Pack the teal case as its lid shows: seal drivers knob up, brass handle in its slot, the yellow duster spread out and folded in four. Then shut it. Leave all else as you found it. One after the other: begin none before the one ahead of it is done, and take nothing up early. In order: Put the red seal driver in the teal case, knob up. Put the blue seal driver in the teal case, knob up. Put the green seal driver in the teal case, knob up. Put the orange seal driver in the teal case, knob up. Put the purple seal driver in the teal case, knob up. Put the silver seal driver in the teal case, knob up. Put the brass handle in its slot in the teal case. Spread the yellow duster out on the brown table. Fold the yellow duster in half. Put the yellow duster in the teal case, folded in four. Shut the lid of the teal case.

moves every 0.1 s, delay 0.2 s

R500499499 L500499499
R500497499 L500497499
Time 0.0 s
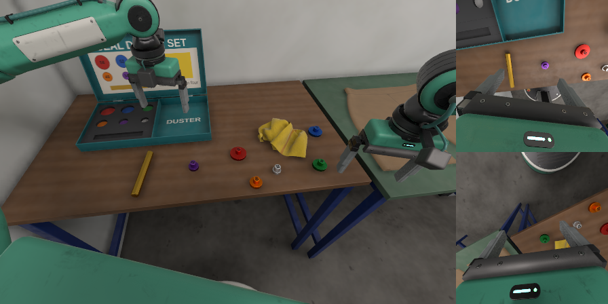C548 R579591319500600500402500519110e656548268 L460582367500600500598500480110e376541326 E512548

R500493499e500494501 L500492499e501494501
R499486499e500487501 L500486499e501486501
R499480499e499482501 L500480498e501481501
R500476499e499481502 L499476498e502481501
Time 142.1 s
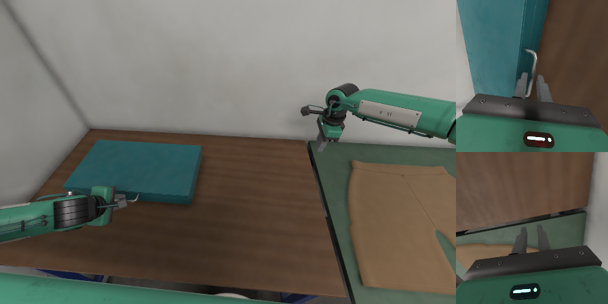C547 R588637387500600500510500600020e633557309 L409659343504581559495559420020e342566262 E505547

L500474492500500500530
L501466501
L502462509
L502462511
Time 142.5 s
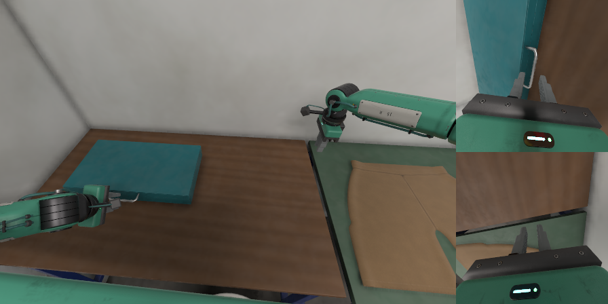C547 R588637387500600500510500600020e633557309 L409650339504582557494558418041e342561257 E505547

L502465510
L501473508
L501482505
L501492502
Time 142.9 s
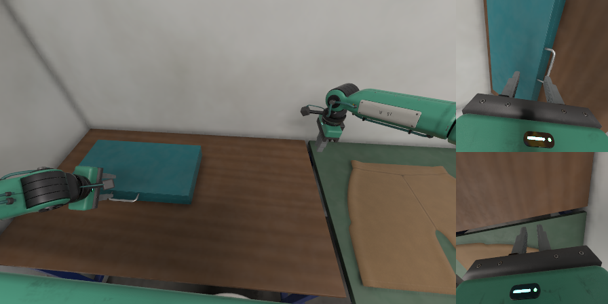C547 R588637387500600500510500600020e633557309 L409634344504582557494557418050e341557254 E505547

L500497500
hold
hold
hold
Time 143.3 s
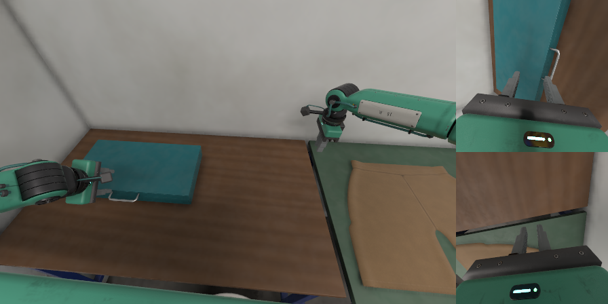C547 R588637387500600500510500600020e633557309 L409631345504582557494557418050e341556253 E505547

hold
hold
L501499499
hold
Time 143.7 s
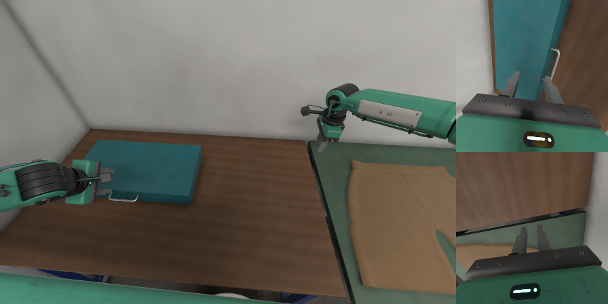C547 R588637387500600500510500600020e633557309 L409632345504582557494558418050e341556253 E505547

hold
hold
hold
hold
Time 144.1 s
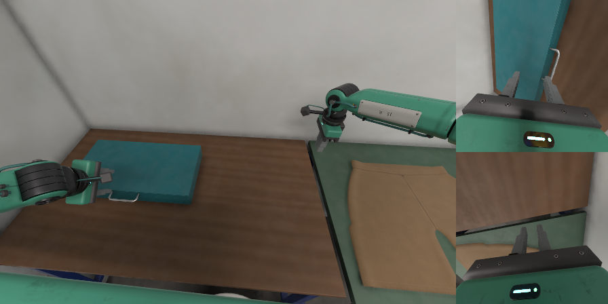C547 R588637387500600500510500600020e633557309 L409632345504582557494558418050e341556253 E505547

done
